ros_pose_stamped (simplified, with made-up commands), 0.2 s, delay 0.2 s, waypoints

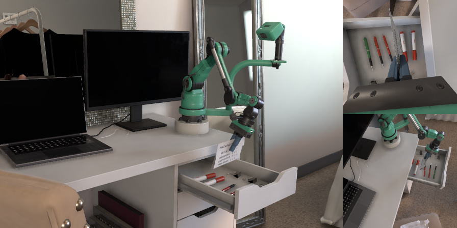R 277 144 751, 5 -44 -90, -67 -68 29, 2. Camera 1601 11 1148, -98 -6 -21, -7 100 2
pose: {position: {x: 0.2772, y: 0.1436, z: 0.7508}, orientation: {x: 0.910, y: -0.346, z: 0.106, w: 0.201}}
gripper: {position: 0.0018}

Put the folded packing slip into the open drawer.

pose: {position: {x: 0.2768, y: 0.1424, z: 0.7059}, orientation: {x: 0.910, y: -0.345, z: 0.103, w: 0.205}}
gripper: {position: 0.0000}
